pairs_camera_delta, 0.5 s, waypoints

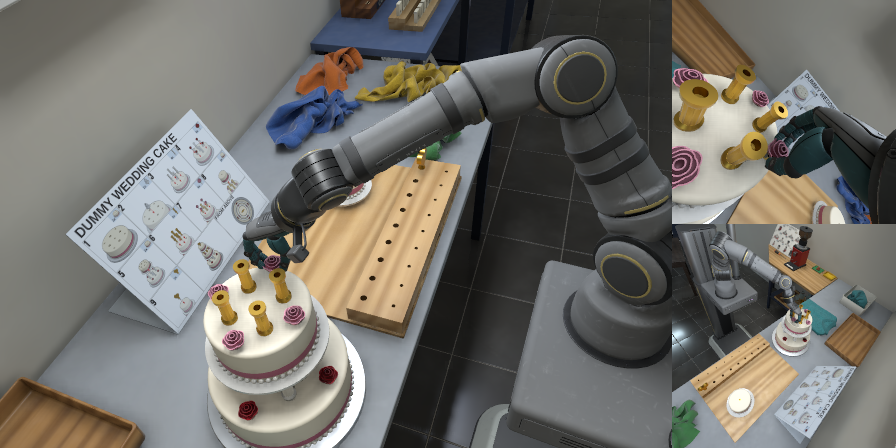R -101 61 822, 10 69 71, -92 -21 33, 24, tips 13 21 105, 20 57 105, 5 58 105. Base. Camera 902, -11 -70 -71

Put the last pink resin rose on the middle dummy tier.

position x=+2 y=+13 z=+12 grip=-15 thumb thumb_x=+1 thumb_y=+14 thumb_z=-3 index index_x=-1 index_y=-7 index_z=-2 middle middle_x=+0 middle_y=-7 middle_z=-3 | base forward=+0 left=+0 turn_left=+0.0
